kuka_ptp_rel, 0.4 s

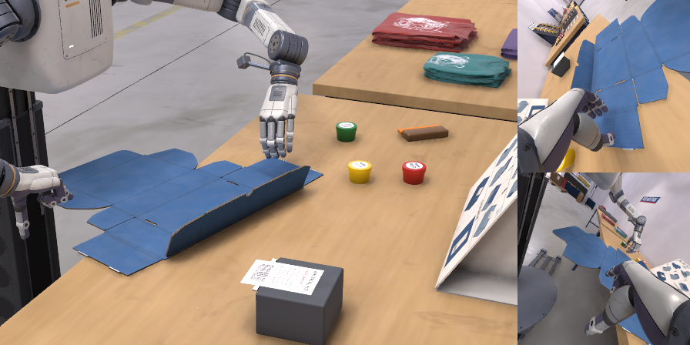R joints -52 34 36 131 103 -79 -80, 206 -279 849, 5 31 -95, 24 92 32, 71, tips 15 -12 123, 15 103 124, 6 44 75, -10 40 67, -21 39 60. L joints 59 57 -75 106 92 -53 -47, 483 175 855, 9 3 -100, -9 100 2, 42, tips 15 -19 125, 21 -75 126, 4 -75 125, -12 -76 122, -28 -78 109. Torso joints 694. Base. Camera 1137 -1439 1571, -36 84 -41, 92 39 0

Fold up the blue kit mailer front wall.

R: PTP_REL {A1 4.16, A2 11.81, A3 -3.09, A4 9.39, A5 -17.22, A6 2.80, A7 24.11}
R: GRIP(70.5)
L: PTP_REL {A1 -4.36, A2 12.90, A3 -1.22, A4 19.28, A5 -22.05, A6 7.75, A7 20.60}
L: GRIP(42.1)
